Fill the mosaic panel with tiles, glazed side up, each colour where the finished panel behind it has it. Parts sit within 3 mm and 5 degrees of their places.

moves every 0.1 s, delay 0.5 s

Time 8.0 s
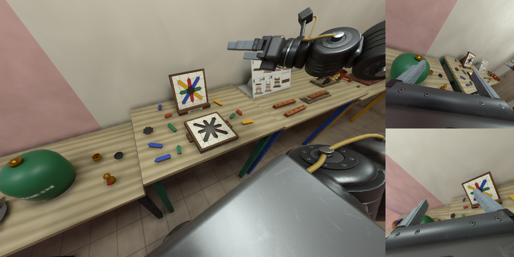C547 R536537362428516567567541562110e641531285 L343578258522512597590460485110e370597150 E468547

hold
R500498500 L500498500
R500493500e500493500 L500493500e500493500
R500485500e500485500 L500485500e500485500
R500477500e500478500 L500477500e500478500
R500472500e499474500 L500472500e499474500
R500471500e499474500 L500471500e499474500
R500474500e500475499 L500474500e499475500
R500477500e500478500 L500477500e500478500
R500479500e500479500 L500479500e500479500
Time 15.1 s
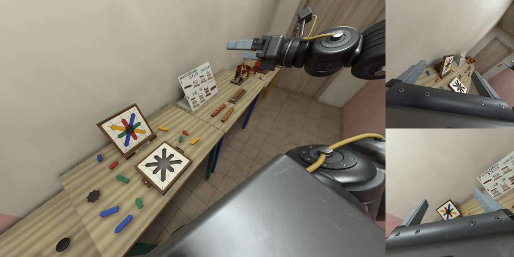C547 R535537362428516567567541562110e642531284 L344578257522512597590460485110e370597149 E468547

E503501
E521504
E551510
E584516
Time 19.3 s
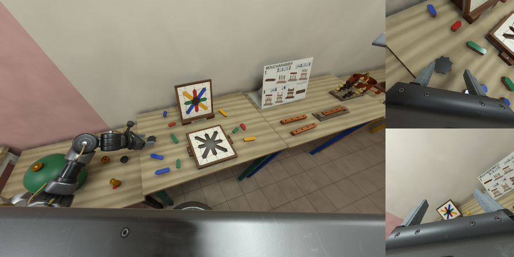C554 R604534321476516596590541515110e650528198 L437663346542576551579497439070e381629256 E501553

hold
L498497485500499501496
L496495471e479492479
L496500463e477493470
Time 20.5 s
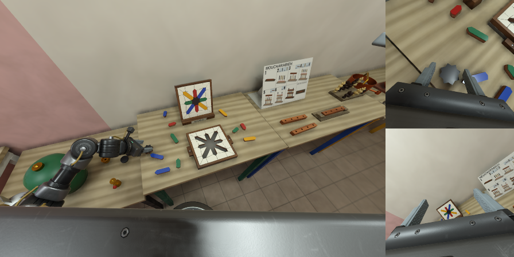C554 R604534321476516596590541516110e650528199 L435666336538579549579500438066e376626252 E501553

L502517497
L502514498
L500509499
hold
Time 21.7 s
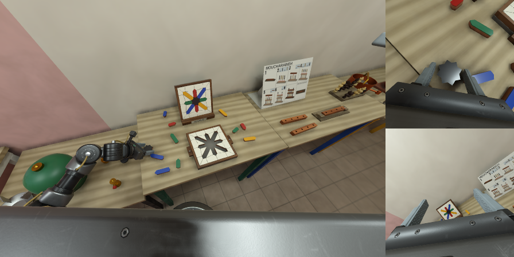C554 R604534321476516596590541515110e650528199 L436672335538579549579500439061e378629249 E501553

L506486500500501500500
L519477502500504500500
L533472503500508500500
L548473504500510500500e508491547
L556478505500511500500e510487553
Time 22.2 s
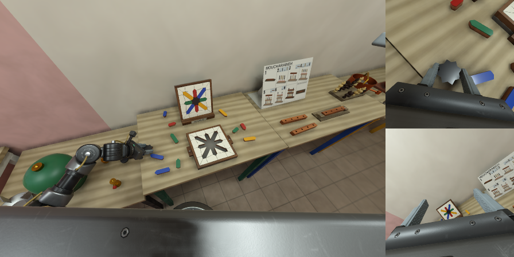C554 R604534321476516596590541515110e650528199 L435672335538579549579500439052e378629249 E501553

L561484505500511500500e515487554
L562487504500511500500e523489552
L562490504499510499500e528490549
L563493504499510499500e536494544
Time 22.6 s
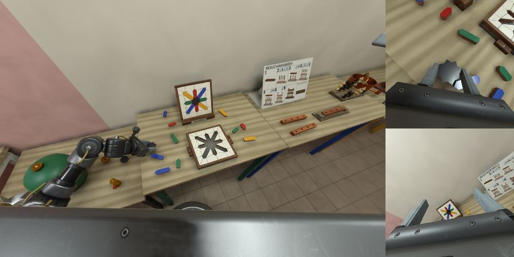C554 R604534321476516596590541515110e650528199 L444664336541579547575500434052e378627256 E501553

L562496504500511500500
L564497504500511500500
L563498504500511500500
L563500504500510500500
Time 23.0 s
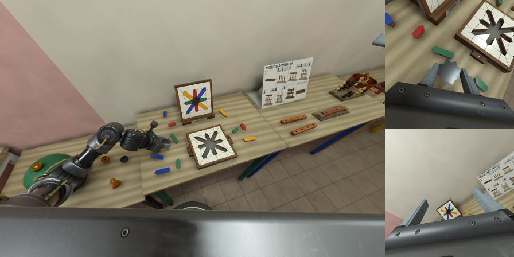C554 R604534321476516596590541515110e650528199 L467658337546579540565501424052e384623276 E501553

L563504504501511500500
L562506504500510500500
L557509504500510500500e547500510
L548511503500510499500e540500507
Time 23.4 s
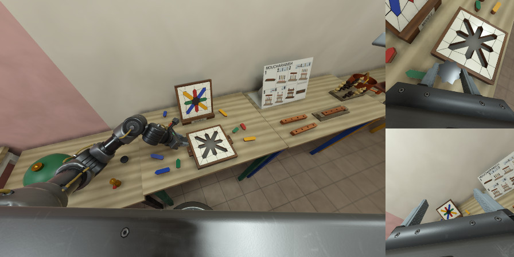C554 R604534321476516596590541515110e650528199 L491656339552579533554500416052e400622291 E501553

L532513502501509499500
L517511502501507499500
L505507501
L500503500500502500500
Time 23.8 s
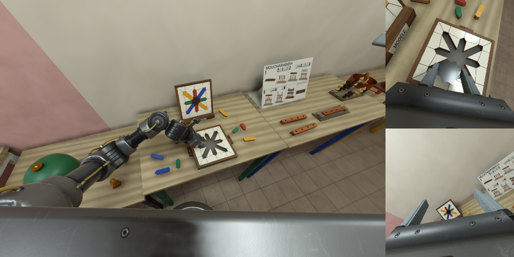C554 R604534321476516596590541515110e650528199 L515658341556579525541500409052e420621299 E501553

hold
hold
hold
L500500500
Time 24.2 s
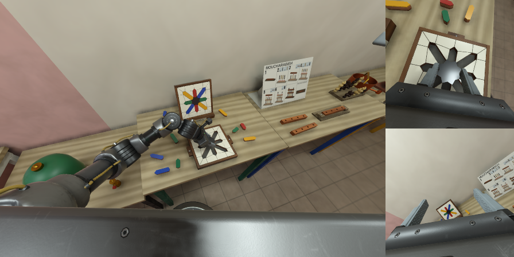C554 R604534321476516596590541515110e650528199 L527662341559579519531500405052e432621301 E501553

L501502499
L502504498500500499500
L501506498
L500506499
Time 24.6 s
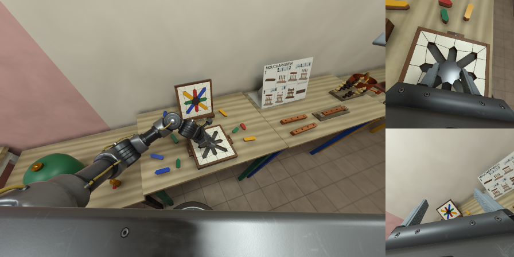C554 R604534321476516596590541515110e650528199 L527663341559579519530500405052e432621301 E501553

L500505499
L500505499
L500505500
L500505500
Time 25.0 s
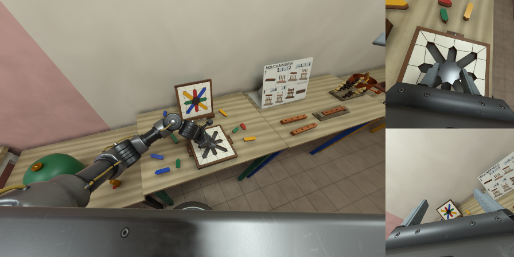C554 R604534321476516596590541515110e650528199 L528664341559579519530500405052e432621301 E501553

L500505500
L499506500
L499505500
L500504500500500500512
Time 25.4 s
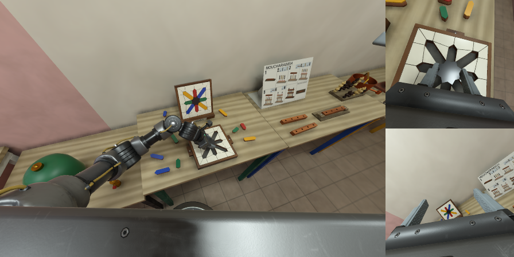C554 R604534321476516596590541515110e650528199 L528666341559578519530500405052e432622300 E501553

L500502500
hold
hold
hold
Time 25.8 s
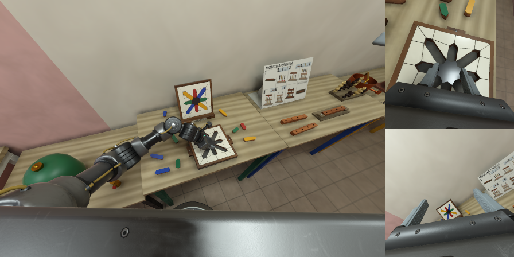C554 R604534321476516596590541515110e650528199 L527668341559578519530500405052e431623299 E501553

hold
L498494499
L495487496
L483480490
L470477483499501501475
L457480476e464501493
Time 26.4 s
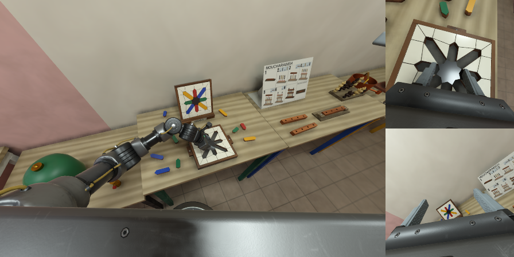C554 R604534321476516596590541515110e650528199 L528669341559578519530500405064e431623299 E501553

L451484473e454497492
L447492469e445493490
L446495470500501501500e441486491
L446499468499501502500e440484487
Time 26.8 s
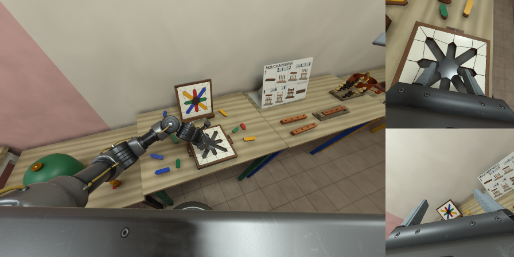C554 R604534321476516596590541515110e650528199 L523664338559578519530500405064e429623299 E501553

L446500468
L446503468499501501500
L446505468499501501500
L446507469499501501500
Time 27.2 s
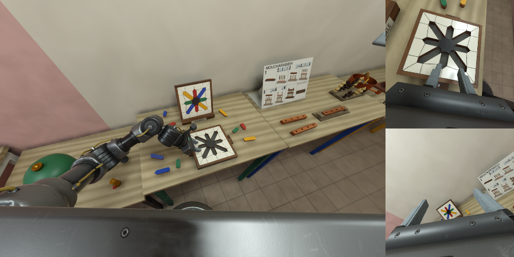C554 R604534321476516596590541516110e650528199 L505658328558579518529500404039e412621297 E501553

L447509469499501501500
L453512472499501501500
L461514476500501501500
L475515484500501501500
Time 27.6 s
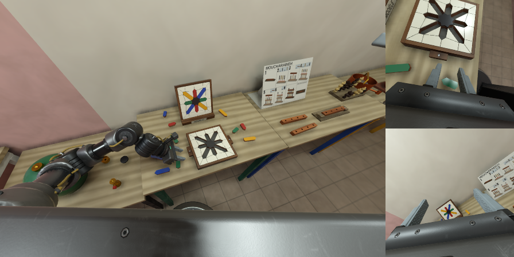C554 R604534321476516596590541516110e650529199 L482659315557580517529500404039e385616286 E501553

L486514491500501501500
L496509497
hold
hold
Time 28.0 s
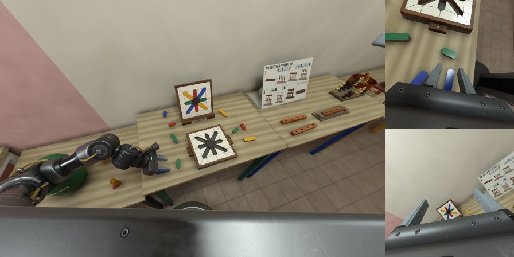C554 R604534321476516596590541516110e650529199 L466662305556581516528500404039e371613274 E501553

hold
L502505500
L504509501
L504512501499500501500
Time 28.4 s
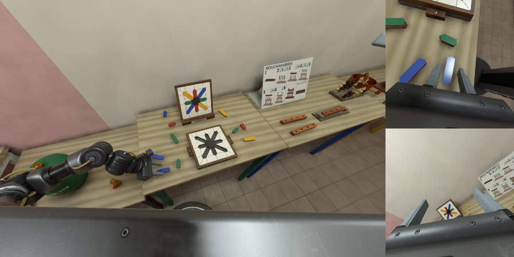C554 R604534321476516596590541515110e650528199 L460667302556582516527500404039e366611265 E501553

L503511501
hold
L500503500
L500500500
L500500500500500500474
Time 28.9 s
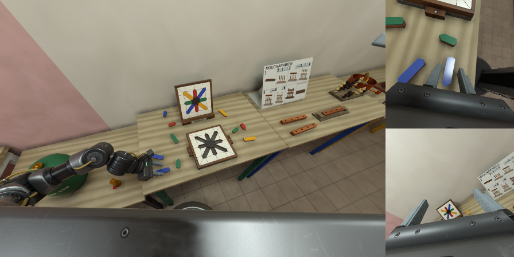C554 R604534321476516596590541515110e650528199 L461669302555582515526500404039e367613265 E501553

hold
hold
hold
hold
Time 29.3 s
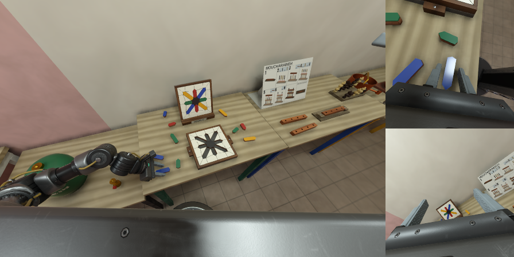C554 R604534321476516596590541515110e650528199 L462671302555582515526500404039e368614265 E501553

hold
hold
hold
L501494500
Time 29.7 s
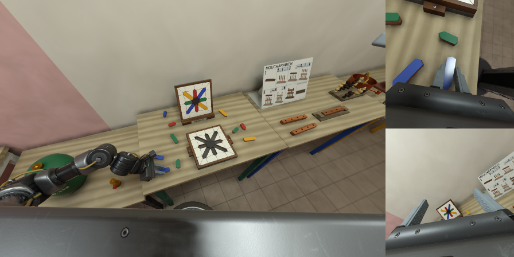C554 R604534321476516596590541515110e650528199 L462671302555582515526500404022e368614265 E501553

L504486502500499499500
L514476506500493500500
L526470512500487500500
L540471517500483500500
L549477521500482500500e551506559
L555483524500481500500e561495571
